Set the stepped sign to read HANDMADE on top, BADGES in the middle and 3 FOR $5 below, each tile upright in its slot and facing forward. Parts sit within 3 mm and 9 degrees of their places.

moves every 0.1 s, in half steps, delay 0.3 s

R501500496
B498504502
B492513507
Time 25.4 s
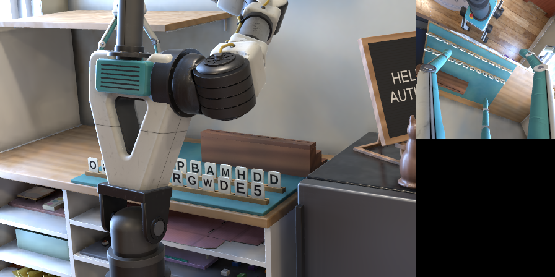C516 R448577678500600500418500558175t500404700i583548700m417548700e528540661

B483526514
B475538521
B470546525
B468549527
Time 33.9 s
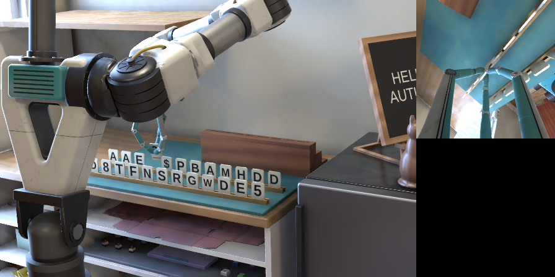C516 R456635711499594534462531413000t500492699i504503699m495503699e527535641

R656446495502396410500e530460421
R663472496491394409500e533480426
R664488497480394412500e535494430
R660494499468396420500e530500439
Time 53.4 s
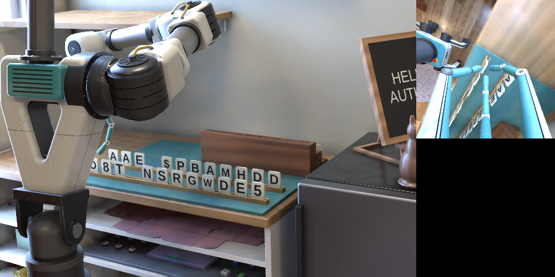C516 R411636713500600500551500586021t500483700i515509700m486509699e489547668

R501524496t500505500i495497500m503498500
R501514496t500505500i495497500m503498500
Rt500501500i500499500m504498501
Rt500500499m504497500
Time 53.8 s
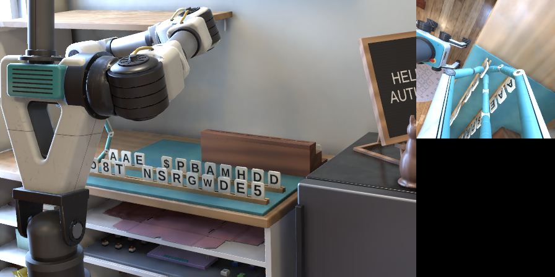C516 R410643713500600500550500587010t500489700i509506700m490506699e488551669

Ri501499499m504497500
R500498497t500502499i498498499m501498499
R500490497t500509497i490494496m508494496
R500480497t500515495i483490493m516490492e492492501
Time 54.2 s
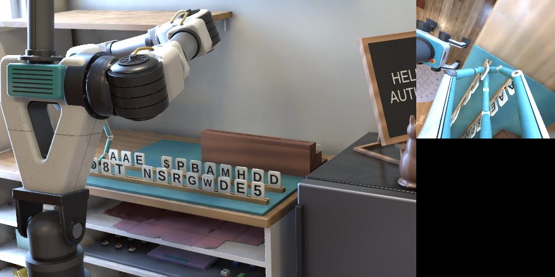C516 R410644712500600500550500587005t500490700i507505700m493505700e488552670

R501464496t500518493i480487490m521487489
R505438494500504500500
R509412489503510500500
R521390478505524497500
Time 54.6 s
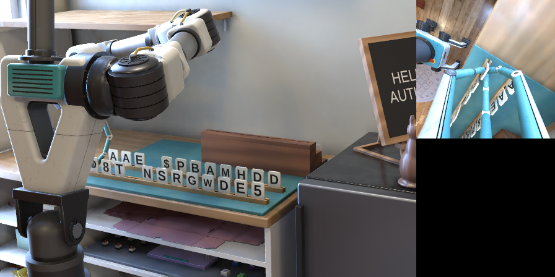C516 R410643712500600500550500586001t500491699i505504699m495504699e488551669

R535386464509540495500
R555400450514562496500
R573426438517582496500e555420447
R589456431521596497500e568424437
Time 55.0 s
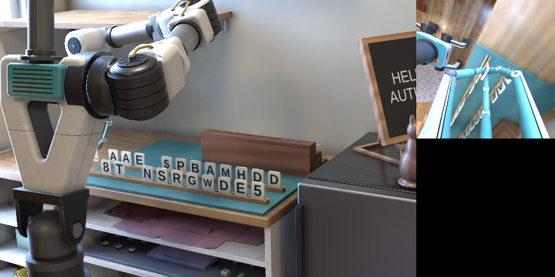C516 R411631712500600501554499584000t500492699i504504699m496504699e490543667

R600478430524606499500e567432433
R611494436523610504500e572446430
R617500444524612509500m519487491
R626500459521612512500
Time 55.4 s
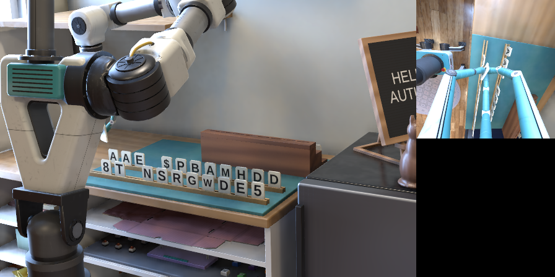C516 R422618704505599510583491555000t500492699i504504699m496504699e499529658

R634500471521612515500
R644500487517612517500
R652500502515612520500e588510417
R664500520510612522500e585524420
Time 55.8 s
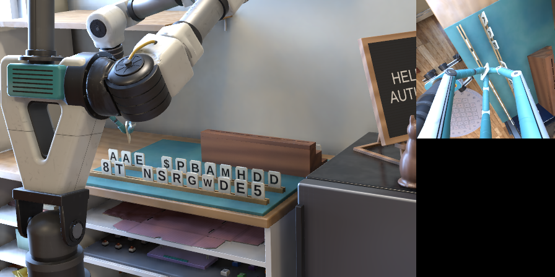C516 R441617695510598518599491496000t500492699i504504699m496504699e512520645

R672500535508612525500e577534427
R683500552503612524500e569544440
R692500564501612524500e553546458
R698500578496612523500e537550484
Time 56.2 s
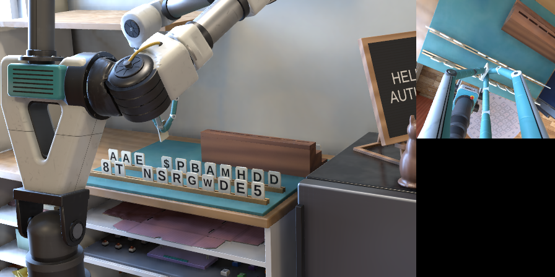C516 R465617695512597520578504437000t500492699i504504699m496504699e527520630

R705502589494612523500e519550511
R704512593490608521500
R696526594487600518500
R668548583488586514500
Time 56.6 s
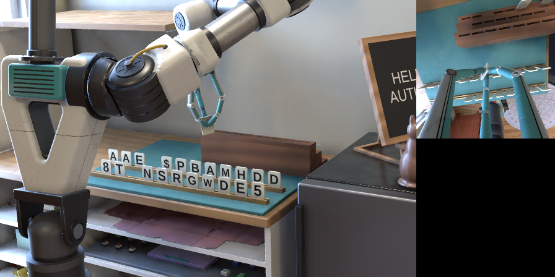C516 R495616705508599514524512404000t500492699i504504699m496504699e538527620

R634568568491570508500i482486491m518487491
R592582546495548503500
R555582528497530500500
R527568512
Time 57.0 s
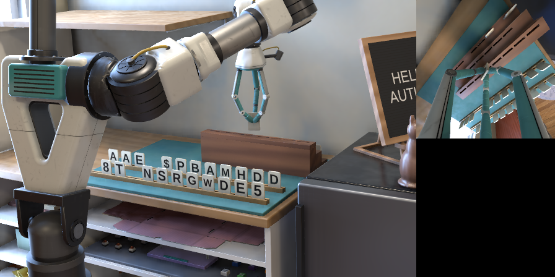C516 R527620720502600503466504406000t500492699i504504699m496504699e538536627

R510548503
R503526500
R500514497
hold
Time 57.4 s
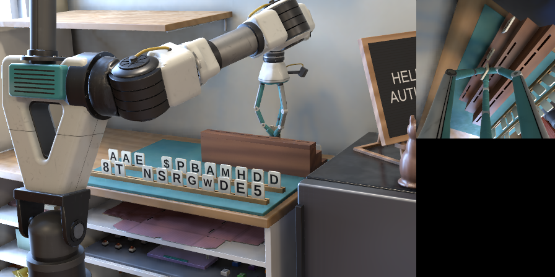C516 R539633726500600499446499416000t500492699i504504699m496504699e536546635

hold
hold
hold
R500502497
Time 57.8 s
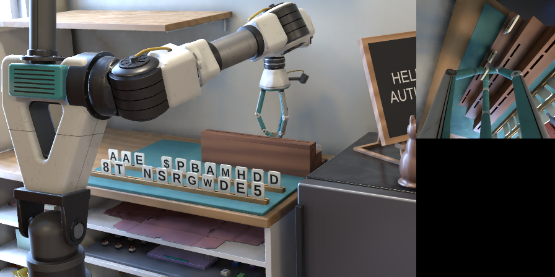C516 R539636727500600500446500416000t500492699i504504699m496504699e536548636

R500506497499498502500
R500510497
R500512497
R500514497
R500514497
R500514497
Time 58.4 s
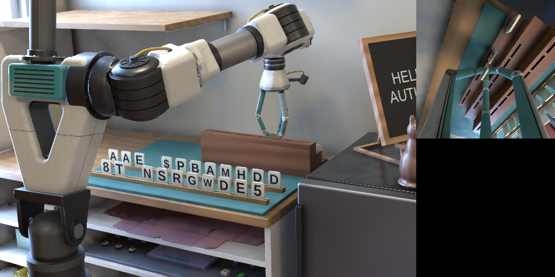C516 R539637727500600499446499416000t500492699i504504699m496504699e536548636

R501514496
R501514496
R501512496
R501510496t500508497i491493496m509493496
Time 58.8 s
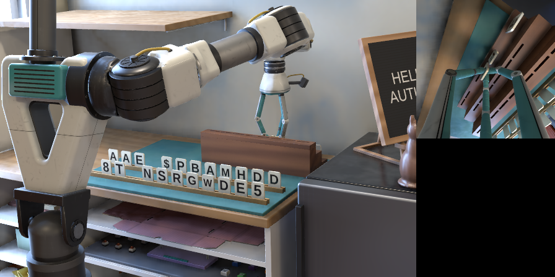C516 R539639727500600499447499415000t500492699i504504699m496504699e535550637

Rt500500499i500500501m500500501
Rt500499500i501500500m499500500
Rt500499500i501501500m499501500
Rt500499500i502501499m498501499
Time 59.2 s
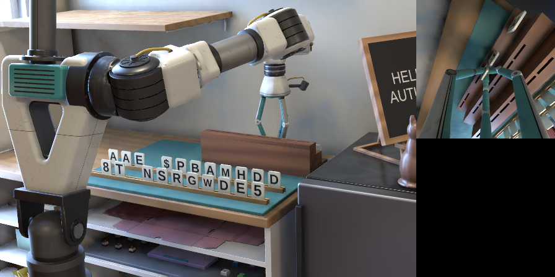C516 R539641727500600499447499415000t500492699i504504699m496504699e536551637

Rt500498500
Rt500495500i506503500m494503500
Ri506502500m495502500
Rt500498500
Ri502500500m498500500
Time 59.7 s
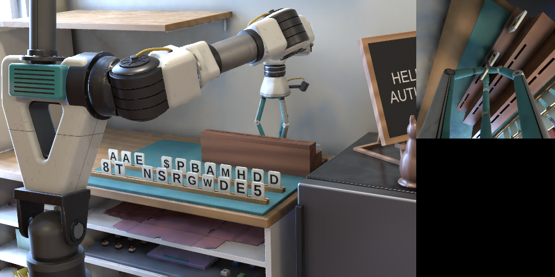C516 R539642727500600499447499415006t500489699i507505699m493505699e536551637

hold
hold
R498500496
R498498493
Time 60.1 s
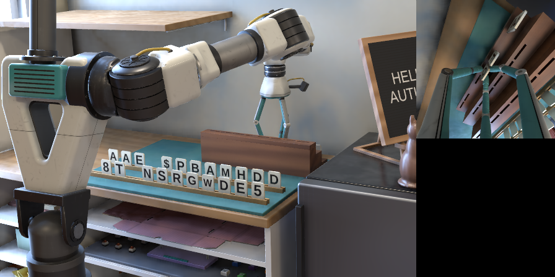C516 R539642727500600499447499415016t500485699i512507699m488507699e536551637

R498488493
R498470493t500498500i502501500m498501500
R492442491
R482416485e489460501
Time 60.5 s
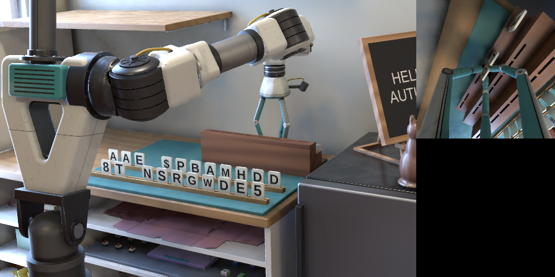C516 R539642727500600499447499415016t500485699i512507699m488507699e536551637

R463408469
R443414452
R419440432
R399466418
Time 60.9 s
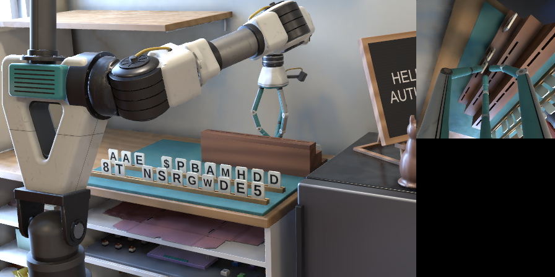C516 R537632726500600500446500416020t500483699i514508699m486508699e536547635

R383484407499498502500
R372494400e508466462
R369498395499498502500e503470471
R367500394e501470474
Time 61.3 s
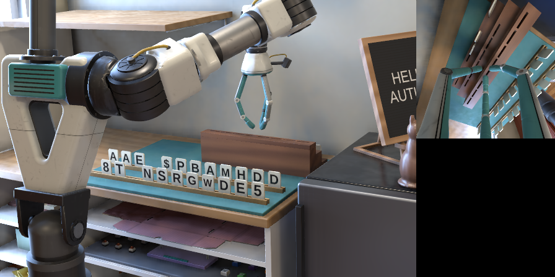C516 R524623715500600500447500415020t500483699i514508699m486508699e538537627

R367502394
R366506395499498502500
R369522398
R375538403
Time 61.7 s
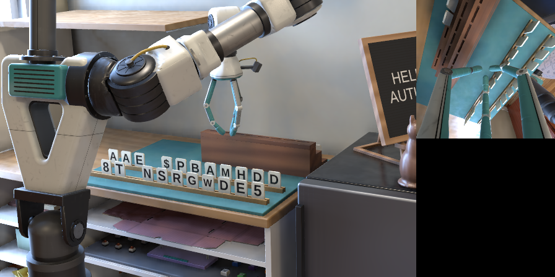C516 R503622699501600500447500415020t500483699i514508699m486508699e540530619

R390556413e482498534
R408566426
R434558445500500503500
R457544461
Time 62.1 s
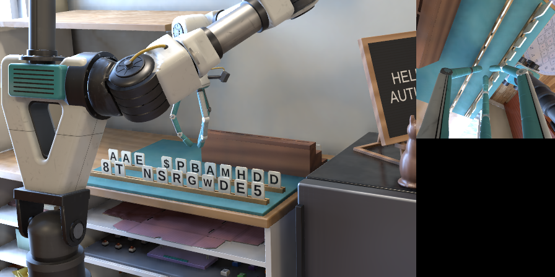C516 R482626683501600500448500415020t500483699i514508699m486508699e539526618

R477524478
R489512488
hold
hold
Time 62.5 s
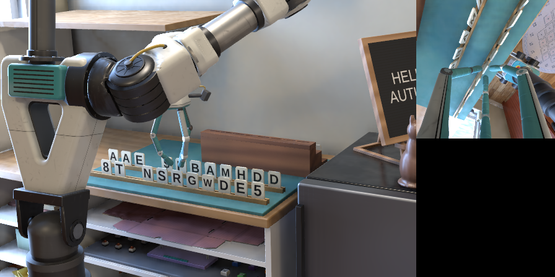C516 R471635675500600500448500415020t500483699i514508699m486508699e536526623

hold
R498514499500498500500
R498528499t500501500i498499500m502499500
R498542499t500504500i496498500m504498500
R500544500
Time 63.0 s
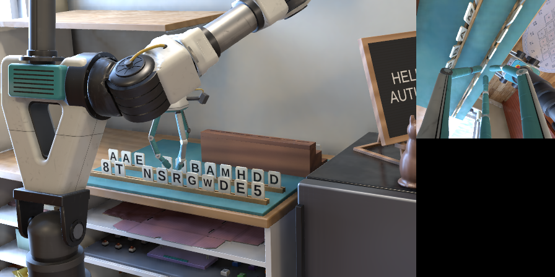C516 R470636674500600500448500415020t500483699i514508699m486508699e536527624

R500536500t500504500i496498500m504498500
R501526498t500504500i497498500m504498500
Ri497498500m504498500
Rt500504500i497498500m504498500
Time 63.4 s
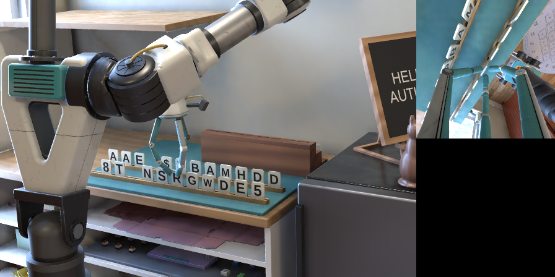C516 R470641674500600500449500414013t500487699i511507699m489507699e536530627

Rt500499500i496498500m504497500
Ri496498500m500499500
R501498498i496497500
R501492498i499499499m501499499
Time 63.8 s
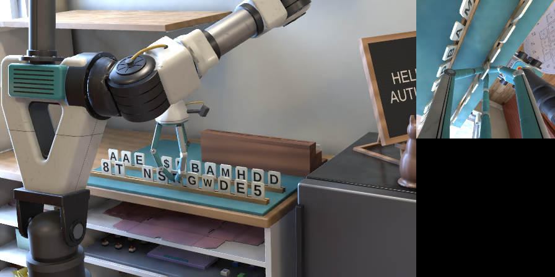C516 R470644675500600500449500414006t500490699i508505699m493505699e536531628

R500480497t500507498i493495496m510494496
R501464498t500513495i485491492m517490492e495482493
R504434501500494500500t500517494i480488490m521488490e500476482
R512408507500484500500t500515494i481489491e502468470
